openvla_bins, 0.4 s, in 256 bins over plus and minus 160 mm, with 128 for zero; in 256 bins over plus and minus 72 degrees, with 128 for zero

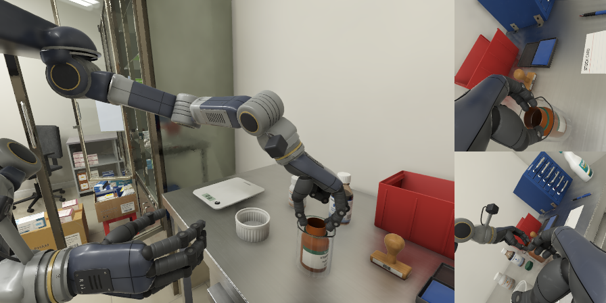R -79 111 330, 54 -23 81, 84 11 -52, 70, tips 15 4 124, 21 89 125, 4 89 125, -12 90 121, -28 92 108. L 174 135 409, 2 96 27, -98 -3 19, 31, tips 16 -24 124, 23 -69 125, 6 -71 125, -10 -43 56, -22 -42 51. Camera 344, -3 -97 -25

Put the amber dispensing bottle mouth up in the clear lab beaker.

128 128 128 128 128 128 186 128 128 128 128 128 128 128 128 128 128 128 128 128 128 128 128 126 127 128 128 128 81 127 138 130 129 123 129 128 124 129 128 128 128 128 128 128
